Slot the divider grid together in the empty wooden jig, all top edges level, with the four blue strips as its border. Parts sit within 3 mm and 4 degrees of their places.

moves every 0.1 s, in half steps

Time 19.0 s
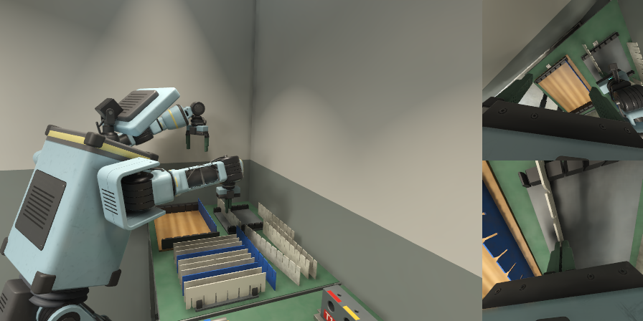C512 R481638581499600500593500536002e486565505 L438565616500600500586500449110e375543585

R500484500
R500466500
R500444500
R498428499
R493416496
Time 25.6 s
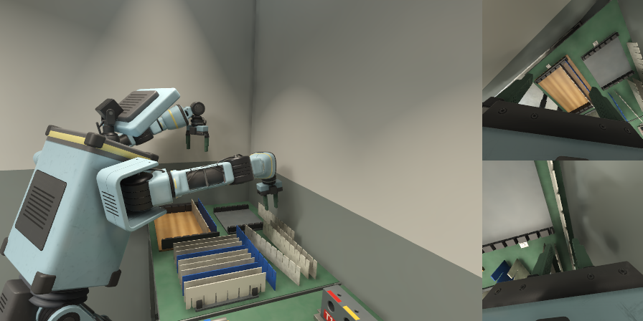C512 R534626564513599507592485536038e495562490 L438566616500600500586500449110e375543585

R503522503
R500510500
hold
R500500500
hold
hold
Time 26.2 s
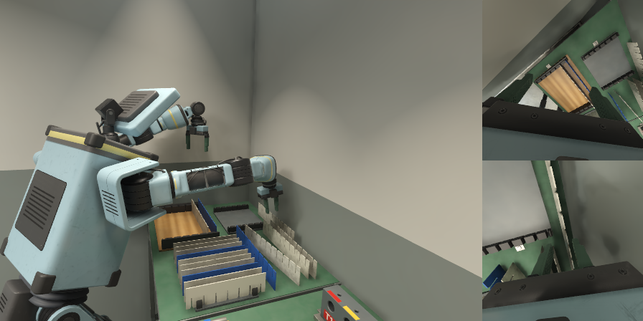C512 R535629564514599507592484536038e495564491 L438565616500600500586500449110e375543585

R502518504
R503536505
R506546502
R509542502
R506536502
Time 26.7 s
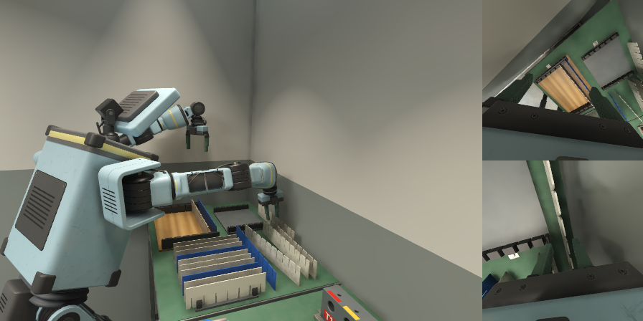C512 R536638565514599507592484536038e494569493 L438566616500600500586500449110e375543585

R503524503
R502512501
hold
hold
R501500498500500500462
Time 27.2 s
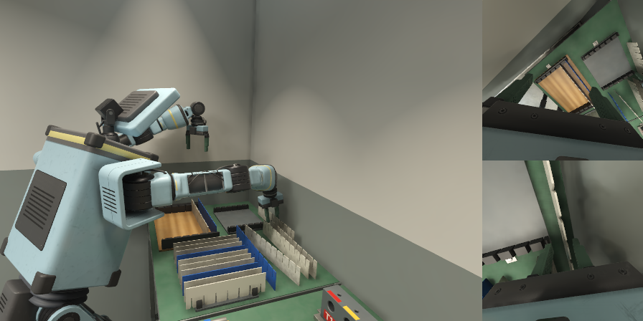C512 R536641566514599507592484536037e494571494 L438565616500600500586500449110e375543585

hold
hold
hold
hold
hold
R500498500
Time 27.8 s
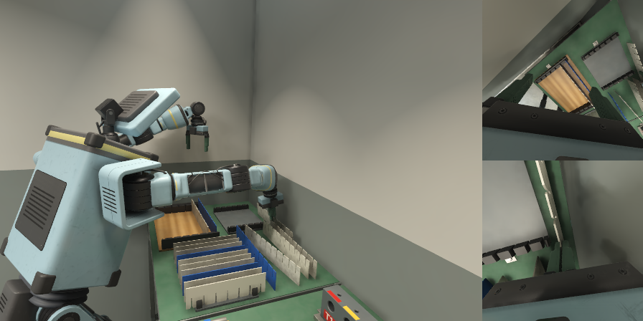C512 R536641566514599507592484536002e494571494 L438565616500600500586500449110e375543585

R500484500
R500464500
R500438500
R497422500
R492410501
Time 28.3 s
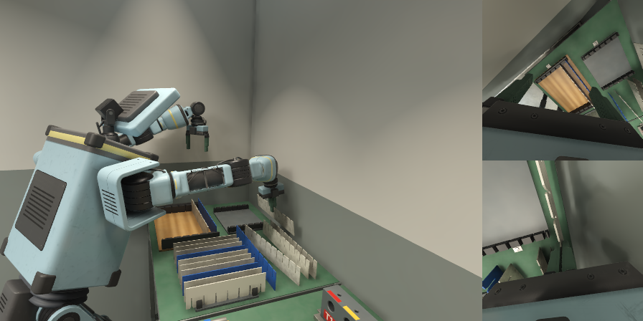C512 R536626566514599507592484536002e494565493 L438565616500600500586500449110e375543585

R480410502499502502500e495446490
R455428501497502503500
R426454500497500503500
R406480499496500505500
R398492499496500505500
